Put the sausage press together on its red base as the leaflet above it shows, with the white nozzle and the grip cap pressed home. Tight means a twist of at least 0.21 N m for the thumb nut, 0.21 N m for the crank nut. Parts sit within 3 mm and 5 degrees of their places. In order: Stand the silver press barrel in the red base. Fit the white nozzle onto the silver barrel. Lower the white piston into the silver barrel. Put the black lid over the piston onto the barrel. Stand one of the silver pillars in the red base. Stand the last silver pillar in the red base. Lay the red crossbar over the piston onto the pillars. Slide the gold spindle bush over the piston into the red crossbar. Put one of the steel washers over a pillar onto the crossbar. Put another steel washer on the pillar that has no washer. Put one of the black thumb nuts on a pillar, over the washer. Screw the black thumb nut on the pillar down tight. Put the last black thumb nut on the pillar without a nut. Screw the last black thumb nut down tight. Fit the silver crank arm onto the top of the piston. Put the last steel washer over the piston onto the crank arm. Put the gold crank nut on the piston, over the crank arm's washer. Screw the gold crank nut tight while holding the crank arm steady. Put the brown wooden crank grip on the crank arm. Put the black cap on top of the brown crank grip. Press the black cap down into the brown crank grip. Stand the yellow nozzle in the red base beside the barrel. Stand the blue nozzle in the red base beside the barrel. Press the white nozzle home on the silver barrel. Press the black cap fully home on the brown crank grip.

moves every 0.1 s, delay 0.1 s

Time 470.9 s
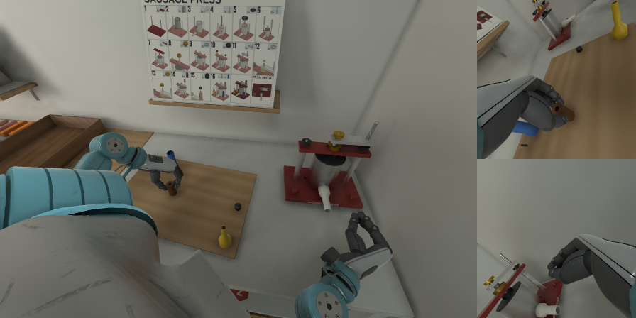C542 R571599308520506598598501480000t514542623i522551625m504550625e575604208 L443624351500600500412500453018t515470624i524438625m506438625e406592275 E547542

L500489500m499511495
L500493500
hold
hold
hold
L507497500
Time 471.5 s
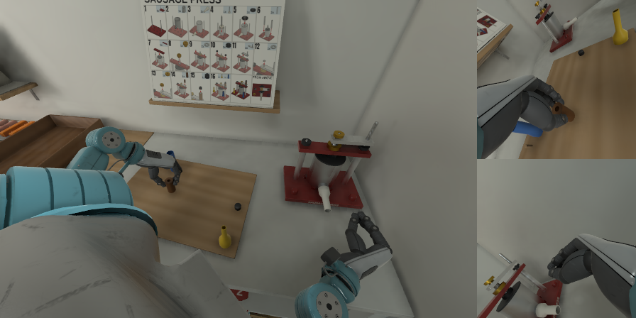C542 R571599308520506598598501480000t514542623i522551625m504550625e575604208 L443620351500600500412500453018t515470624i525438626m506438625e405591277 E547542

L516493501
L530486502500499500500
L542481503500498500500
L548478504500498499500
L550477504500498499500
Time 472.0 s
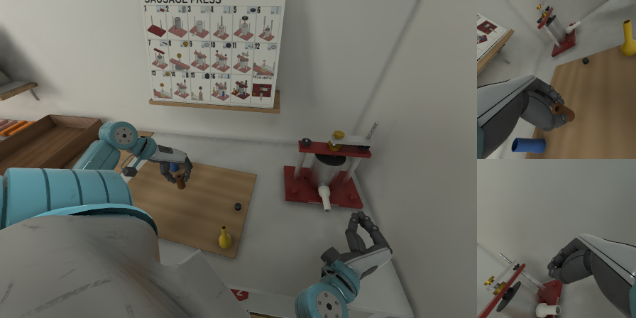C542 R571599308520506598598501480000t514542623i522551625m504550625e575604208 L455614352500600500413500451018t515470624i525438626m506438625e406591282 E547542

L551477503500498499500
L551477503500498499500e515494542
L551477503500498499500e517491544
L551477503500498499500e519485546
L551476503499498499500
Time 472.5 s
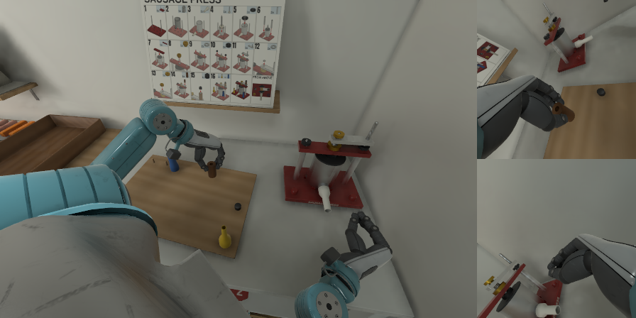C542 R571599308520506598598501480000t514542623i522551625m504550625e575604208 L482602354500600500414500448018t515470624i525438626m506438625e412588304 E547542

L551476503i497514495
L551477504500498499500e530476544
L551477504500498498500e537483538
L551477503500498498500e548491532
L551477504500498499500e557498526
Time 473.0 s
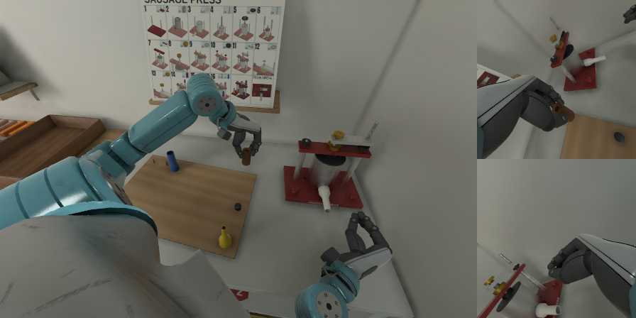C542 R571599308520506598598501480000t514542623i522551625m504550625e575604208 L509590356501600500416500445018t515470624i524438626m506438625e426576328 E547542

L552476504500498499500
R500500500 L552476503
L552476502500498499500
L551476503
L551476503501498499500
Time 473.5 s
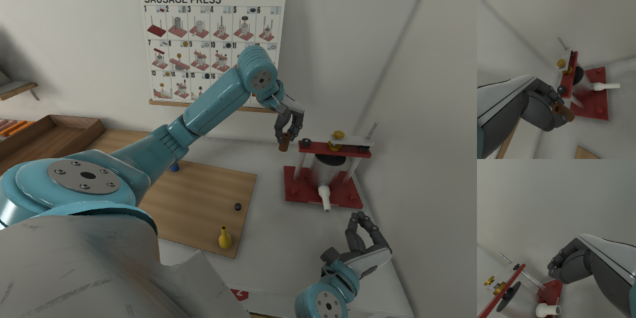C542 R571599308520506598598501480000t514542623i522551625m504550625e575604208 L536578359501600499419500442018t515470624i524438626m506438625e458573339 E547542

Rt501501499 L551476503501498498500
L551477503500498498500
L551477504500498499500
L551478504
L552478503501498499500
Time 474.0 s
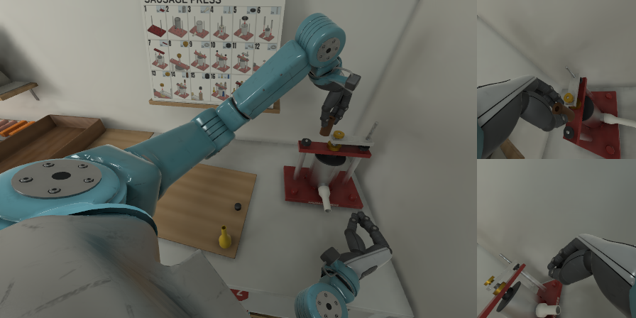C542 R571599308520506598598501480000t514542623i522550625m504550625e575604208 L561566360502600499421501439018t515470624i524438626m506438625e486561339 E547542

L552480503
L551482504500498498500
Rt501502500 L544488504
L535495503
L520503502501499499500
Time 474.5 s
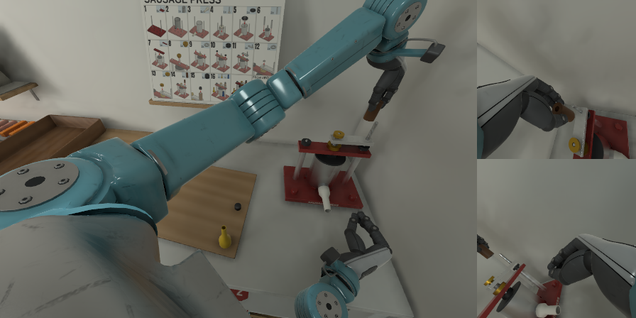C542 R571599308520506598598501480000t514541623i522550625m504549625e575604208 L590555363503600499423501436018t515470624i524438626m506438625e509542329 E547542

L508508502
L502507502
L501503501
hold
hold
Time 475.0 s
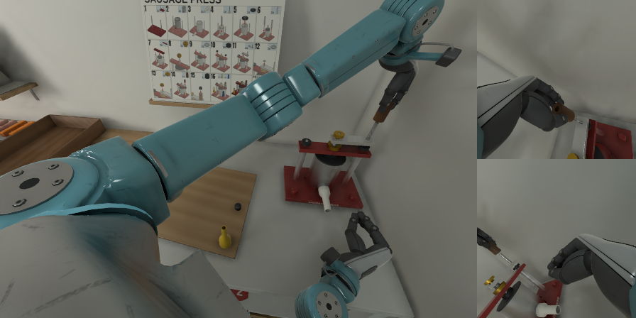C542 R571599308520506598598501480000t514542623i522550625m504550625e575604208 L595557363503600500423502436018t515470624i524438626m506438625e513539325 E547542

L500503500
L499505500
L499506500
L500506500m500510496
L500504500
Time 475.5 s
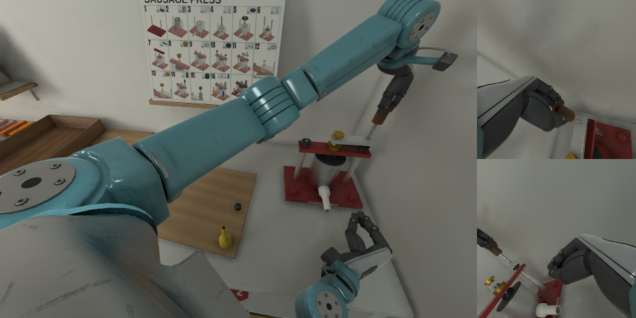C542 R571599308520506598598501480000t514542623i522550625m504550625e575604208 L595559363504600500423503436018t515470624i524438626m506438625e513541325 E547542

hold
hold
L500500500499500500500
L500501500
L500505500
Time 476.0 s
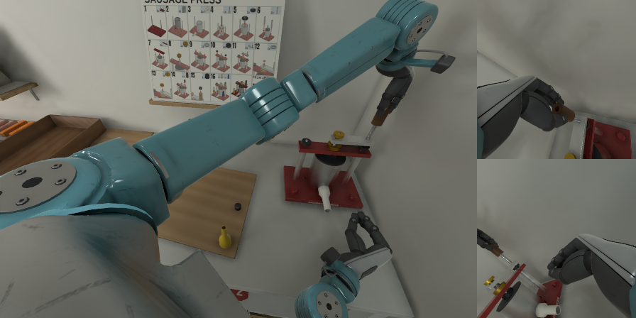C542 R571599308520506598598501480000t514542623i522550625m504550625e575604208 L595559363504600499423502436018t515470624i524438626m507438625e513542326 E547542

L500513500
L500523500
L500530500
L500527500
L500518500t502483495i498511496m499508497
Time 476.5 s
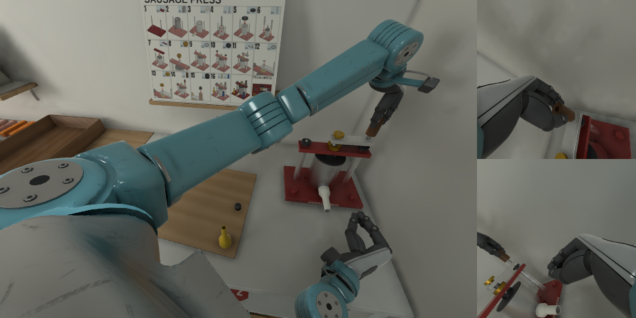C542 R571599308520506598598501480000t514542623i522550625m504550625e575604208 L595570363503600499423502436018t515470624i524438626m507438625e511548326 E547542

L500509500t501494499i499504499m500503499
L500504500t500501500i500499500m500499500
Lt500501500i500498500
Lt500501500i500498500m500498500
Lt500502500i500498500m500497500
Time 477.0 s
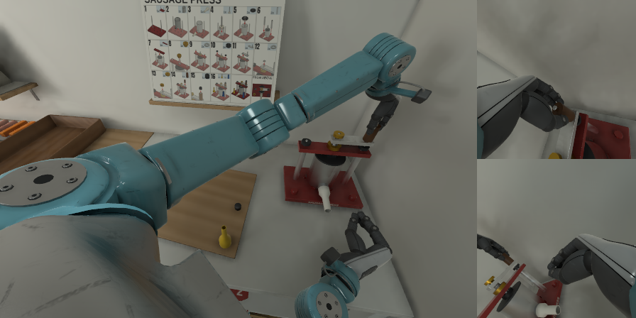C542 R571599308520506598598501480000t514542623i522550625m504550625e575604208 L595573363504600499423502436021t515473624i524436626m507437626e511552326 E547542

Lt500505500i500494500m500493500
Lt500509500i500491500m500490500
Lt500506500m500493500
Lt500503500i500496500
hold
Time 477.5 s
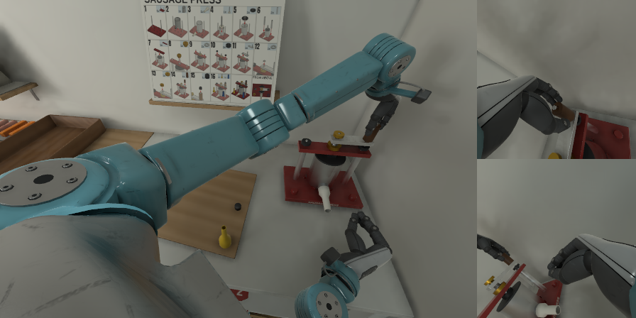C542 R571599308520506598598501480000t514542623i522550625m504550625e575604208 L595573363504600499423502436037t515480624i524427626m507428626e511552326 E547542

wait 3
L500492501
L499484500t500498500i500502500m499501500
L497478499
L493478498500501500500t500498500
L481482497500502500500m500501500
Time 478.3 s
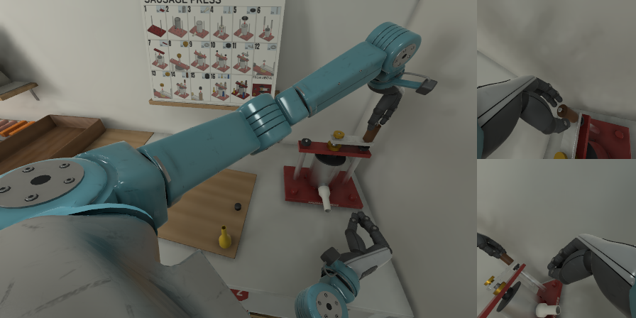C542 R571599308520506598598501480000t514542623i522550625m504550625e575604208 L595568363504600499423502436036t515479624i524428626m506428626e511548327 E547542

L467490494500504501500
L456501492500505501500e463525522
L451511490500506501500
L451523490500506501500
L454530490500506501500
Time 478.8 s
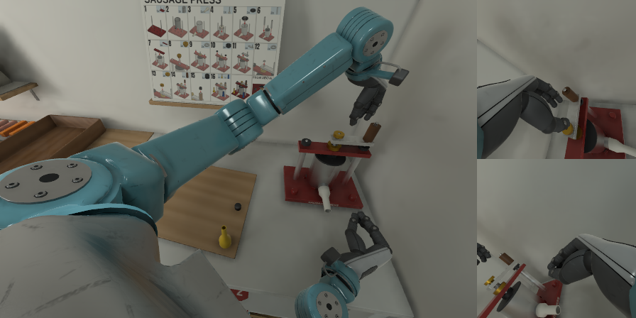C542 R571599308520506598598501480000t514542623i522550625m504550625e575604208 L580564360503600500420502441035t515478624i524428626m506429625e497557335 E547542

L457534490500506501500
L458536489499506501500
L458537489499505501500
L458536489500505501500
L458534489500505501500
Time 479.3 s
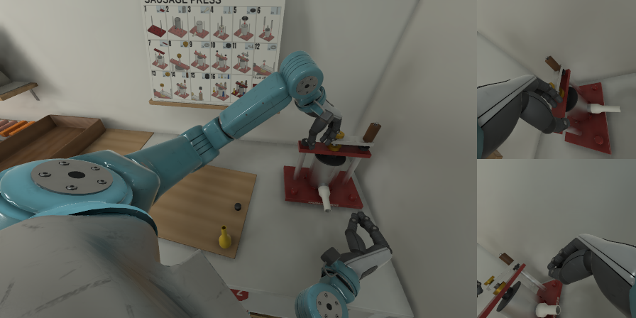C542 R571599308520506598598501480000t514542623i522550625m504550625e575604208 L554582354503600500413502450035t515478624i524428626m506429625e472575337 E547542

L458533489499505501500
L458533488499505501500
L458533488500506501500
L457533488500506501500
L457533488500505501500
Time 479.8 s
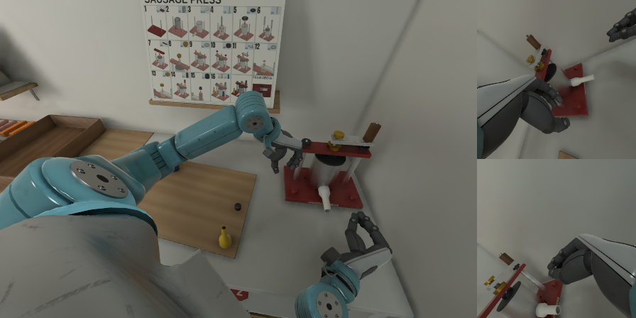C542 R571599308520506598598501480000t514542623i522550625m504550625e575604208 L531600347502600500409501459035t515478624i524428626m506429625e442581332 E547542

L457533487500505501500
L457533487500505501500
L459531487499505501500
L462529488499505501500
L471523491500504501500
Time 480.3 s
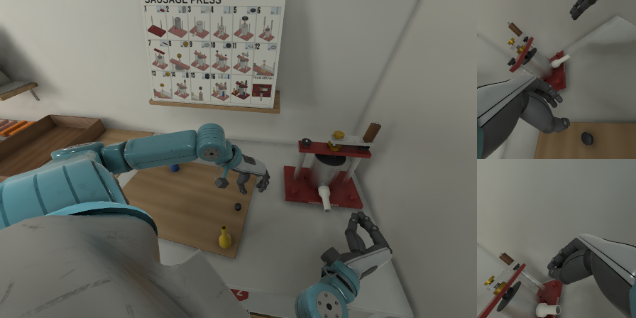C542 R571599308520506598598501480000t514542623i522550625m504550625e575604208 L509617341501600500405501468035t515478624i524428626m506429625e414571322 E547542

L480516494
L490508497
L496503499
hold
hold
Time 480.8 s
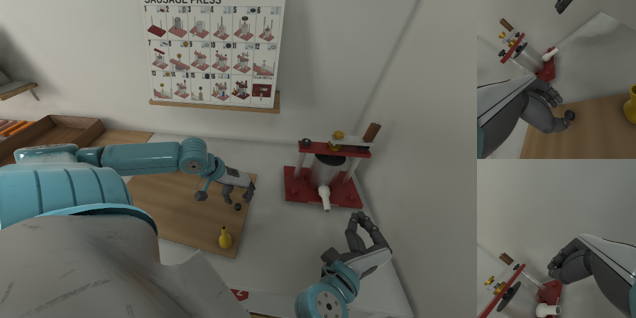C542 R571599308520506598598501480000t514542623i522550625m504550625e575604208 L500624338500600500404501471035t515478624i524428626m506429625e406568316 E547542

hold
hold
L500508500
L501515499t500497500i500505500m500503500
L501518499t500492500i500510500m500509500
L500517500t500488500i500513500m500512500
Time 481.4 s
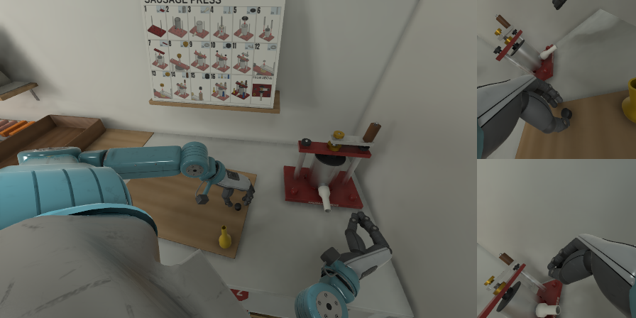C542 R571599308520506598598501480000t514542623i522550625m504550625e575604208 L500628337500600500404500471032t515477624i524431626m506430626e407569316 E547542

L500511500t500488500i500507500m500511500
Lt500496500i500506500m500506500
Lt501497499i499504499m500502499
Lt501490496i498507497m500505497
Lt502481493i498509496m500508495
